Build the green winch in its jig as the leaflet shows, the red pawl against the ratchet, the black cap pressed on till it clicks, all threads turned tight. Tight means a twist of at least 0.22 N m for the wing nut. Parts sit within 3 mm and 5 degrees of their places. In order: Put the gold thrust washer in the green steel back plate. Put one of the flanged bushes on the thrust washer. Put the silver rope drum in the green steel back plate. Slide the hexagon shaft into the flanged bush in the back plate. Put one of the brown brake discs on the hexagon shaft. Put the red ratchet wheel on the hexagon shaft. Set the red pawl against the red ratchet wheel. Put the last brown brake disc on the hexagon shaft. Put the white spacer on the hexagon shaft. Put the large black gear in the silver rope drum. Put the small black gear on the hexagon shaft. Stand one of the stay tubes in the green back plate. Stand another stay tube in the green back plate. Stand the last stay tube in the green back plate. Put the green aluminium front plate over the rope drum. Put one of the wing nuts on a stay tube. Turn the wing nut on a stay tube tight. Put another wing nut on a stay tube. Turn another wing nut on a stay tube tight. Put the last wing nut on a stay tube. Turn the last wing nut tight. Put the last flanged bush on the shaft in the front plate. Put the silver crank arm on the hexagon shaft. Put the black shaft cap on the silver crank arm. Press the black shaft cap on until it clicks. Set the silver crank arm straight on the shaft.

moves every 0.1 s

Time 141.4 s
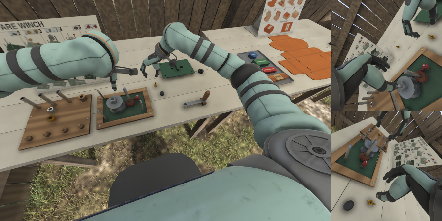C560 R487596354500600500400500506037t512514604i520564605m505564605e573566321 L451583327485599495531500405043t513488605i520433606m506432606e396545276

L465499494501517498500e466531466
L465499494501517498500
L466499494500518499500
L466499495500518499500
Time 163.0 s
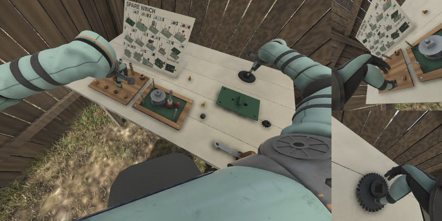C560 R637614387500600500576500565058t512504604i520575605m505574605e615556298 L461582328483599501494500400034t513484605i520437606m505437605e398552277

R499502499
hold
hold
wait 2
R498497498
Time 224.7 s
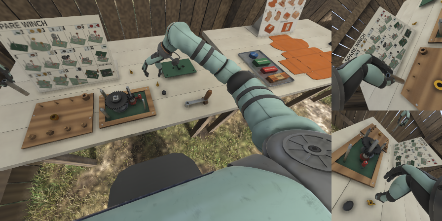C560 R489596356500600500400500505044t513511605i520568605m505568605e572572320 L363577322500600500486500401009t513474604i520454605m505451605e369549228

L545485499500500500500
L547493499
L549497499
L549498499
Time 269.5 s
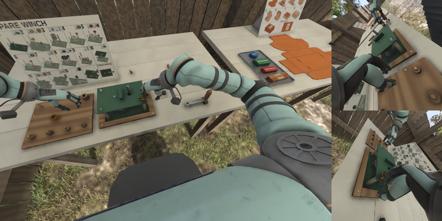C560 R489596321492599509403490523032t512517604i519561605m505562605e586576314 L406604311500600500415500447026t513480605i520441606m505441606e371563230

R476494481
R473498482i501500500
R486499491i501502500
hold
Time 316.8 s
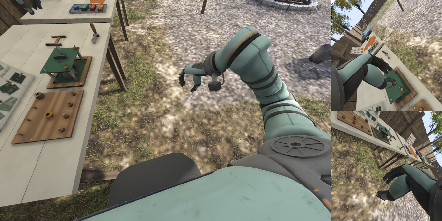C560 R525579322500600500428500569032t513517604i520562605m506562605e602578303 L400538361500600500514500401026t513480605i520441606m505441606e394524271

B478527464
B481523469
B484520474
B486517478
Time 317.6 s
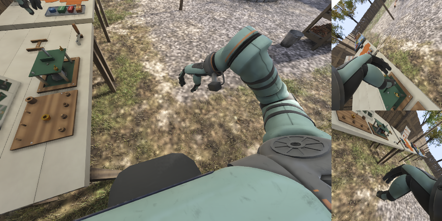C560 R525579322500600500428500569032t513517604i520562605m506562605e603578304 L400538361500600500514500401026t513480605i520441606m505441606e394524271

hold
hold
hold
hold
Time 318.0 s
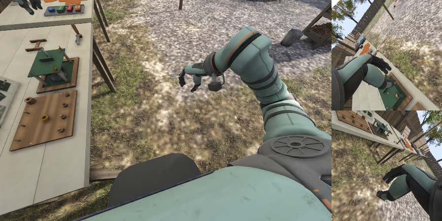C560 R525579322500600500428500569032t513517604i520562605m506562605e602578302 L400538361500600500514500401026t513480605i520441606m505441606e394524270

hold
hold
hold
hold
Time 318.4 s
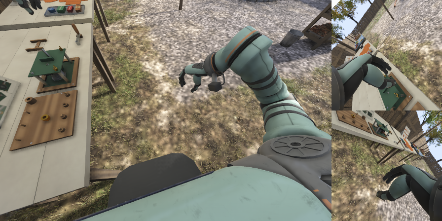C560 R525579322500600500428500569032t513517604i520562605m506562605e602578303 L400538361500600500514500401026t513480605i520441606m505441606e394524271

hold
hold
hold
B499504500
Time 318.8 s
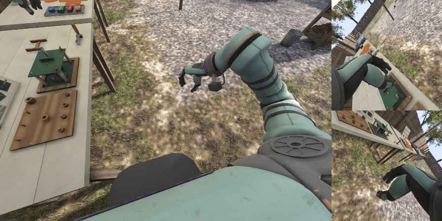C560 R525579322500600500428500569032t513517604i520562605m506562605e602578303 L400538361500600500514500401026t513480605i520441606m505441606e394524270

B495516501
B491531503
B488541503
B487542503
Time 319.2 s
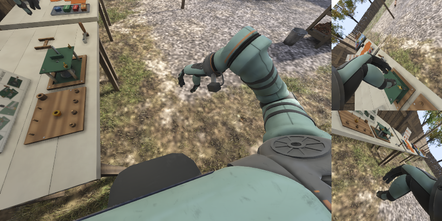C560 R524579321500600500428500569032t513517604i520562605m506562605e603577304 L399538360500600500514500401026t513480605i520441606m505441606e395524271

B489536503
B493522502
B498509501
B500506500
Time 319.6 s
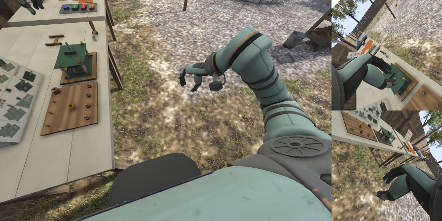C560 R526579323500600500428500569032t513517604i520562605m506562605e604578303 L401538362500600500513500401026t513480605i520441606m505441606e396524272

B500512500
B500521500
B500530500
B500537500
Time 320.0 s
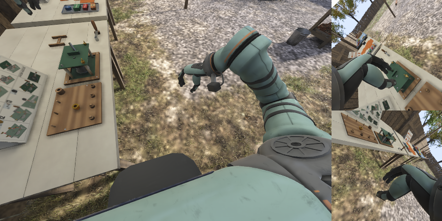C560 R524579321500600500428500569032t513517604i520562605m506562605e603577304 L399538360500600500514500401026t513480605i520441606m505441606e394524270

B500544500
B500549500
B500554500
B500559500
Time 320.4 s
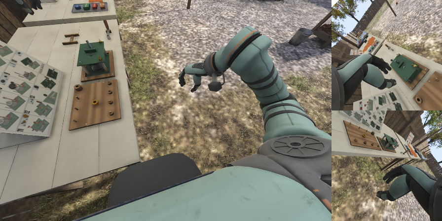C560 R525579322500600500428500569032t513517604i520562605m506562605e604578303 L400538361500600500514500401026t513480605i520441606m505441606e396524271

B500563500
B500566500
B500569500
B500570500
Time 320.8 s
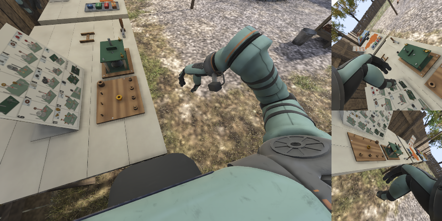C560 R525579322500600500428500569032t513517604i520562605m506562605e606578304 L400538361500600500514500401026t513480605i520441606m505441606e398524272

B500570500
B500570500
B500569500
B500566500
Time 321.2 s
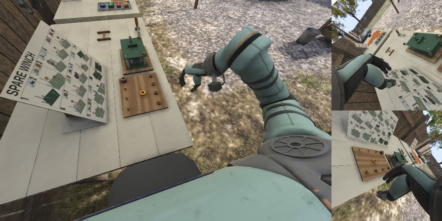C560 R525579322500600500428500569032t513517604i520562605m506562605e606578304 L400538361500600500514500401026t513480605i520441606m505441606e398524272

B500563500
B500559499
B500555499
B500550500
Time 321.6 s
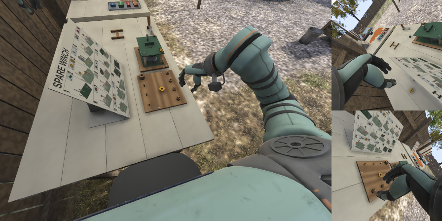C560 R525579322500600500428500569032t513517604i520562605m506562605e606578304 L400538361500600500514500401026t513480605i520441606m505441606e397524271

B500543500
B500537500
B500530500
B500522500
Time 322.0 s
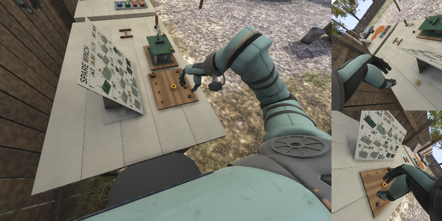C560 R525579322500600500428500569032t513517604i520562605m506562605e605578303 L400538361500600500514500401026t513480605i520441606m505441606e396524271

B500514500
B500507500
hold
hold
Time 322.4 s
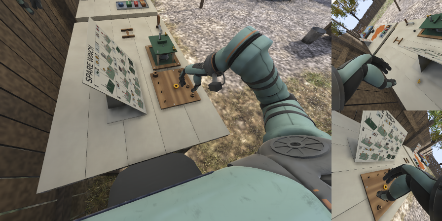C560 R525579322500600500428500569032t513517604i520562605m506562605e603578303 L400538361500600500514500401026t513480605i520441606m505441606e394524271

hold
hold
hold
hold
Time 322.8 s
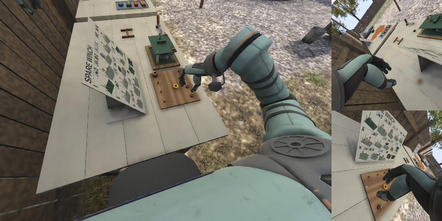C560 R525579322500600500428500569032t513517604i520562605m506562605e602578303 L400538361500600500514500401026t513480605i520441606m505441606e394524270

hold
hold
R501499499e503496500 L501499499
R500505499e523467499 L500506499e501512506
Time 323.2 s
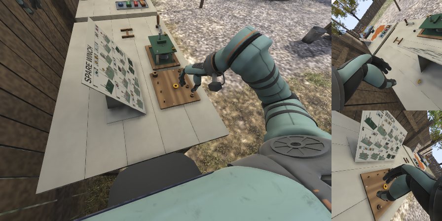C560 R525579322500600500428500569032t513517604i520562605m506562605e603576303 L400538361500600500514500401026t513480605i520441606m505441606e394524270

R499514499e535444497 L500515500e499526509
R499519500499500500500e518479501 L499521500499500500500e498533511
R499519501e482557510 L499518499e497531509
R500516502e470578511 L500511498e497524506
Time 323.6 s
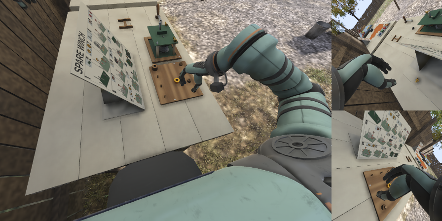C562 R526579318500600498428501569032t513517604i520562605m506562605e610565299 L401538357500600499513499401026t513480605i520441606m505441606e394527269

R501509501499500500500e483540505 L500501497501500500500e499513504
hold
R501497497
hold
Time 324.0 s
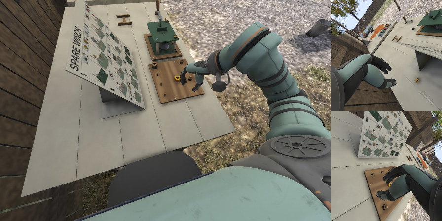C563 R527579317501600498428502569032t513517604i520562605m506562605e606573300 L401535355500600500513500401026t513480605i520441606m505441606e393528269

L501500499
L500502501
L500514503t500501500
L500529505
